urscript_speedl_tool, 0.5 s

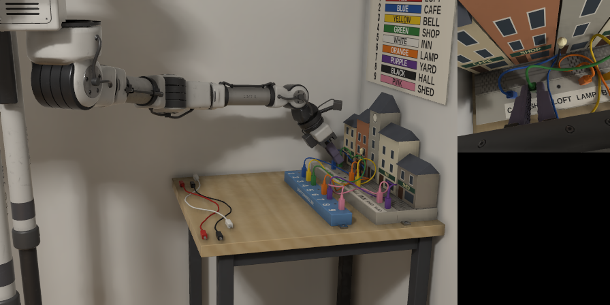R 305 443 1620, 59 80 13, 22 0 -98, 11. Base. Camera 517, 0 25 97, 100 0 0

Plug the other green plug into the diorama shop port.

speedl(in_tool([-0.012, -0.001, 0.012, 0.00, 0.00, 0.00]), a=5)
rq_move(255)
set_base([0.000, 0.000, 0.000])
